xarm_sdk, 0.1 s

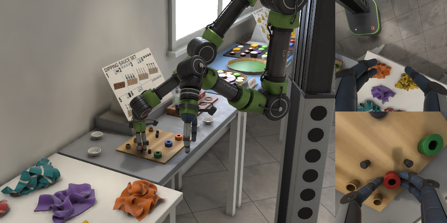R 582 -104 27, -1 3 -100, -24 97 3, 36, tips 0 -28 145, 12 25 146, -12 26 146. L 388 399 312, 0 0 -100, 17 99 0, 59, tips 0 38 145, 12 -38 146, -12 -38 146. Base. Camera 448 1647 968, 0 -92 -40, -100 0 -1
right.set_servo_cartesian([582.5, -103.7, 27.5, 178.1, -0.3, -166.1])
right.set_gripper_position(242)
right.move_thumb(0.0, -27.6, 145.2)
right.move_index(11.5, 25.1, 146.4)
right.move_middle(-11.5, 25.8, 146.2)
left.set_servo_cartesian([388.0, 399.4, 312.3, 179.9, -0.1, 170.3])
left.set_gripper_position(397)
left.move_thumb(0.0, 38.4, 145.5)
left.move_index(11.5, -37.7, 146.5)
left.move_middle(-11.5, -37.7, 146.5)
base.move(0.0, 0.0, 0.0)

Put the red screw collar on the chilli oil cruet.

right.set_servo_cartesian([582.9, -104.3, 36.8, 178.0, -0.3, -166.1])
right.set_gripper_position(193)
right.move_thumb(0.0, -23.5, 145.2)
right.move_index(11.5, 20.7, 146.4)
right.move_middle(-11.5, 21.8, 146.2)
left.set_servo_cartesian([388.1, 399.5, 312.2, 179.9, -0.1, 170.3])
left.set_gripper_position(400)
left.move_thumb(0.0, 38.4, 145.2)
left.move_index(11.5, -38.0, 146.6)
left.move_middle(-11.5, -38.0, 146.6)
base.move(0.0, 0.1, 0.0)
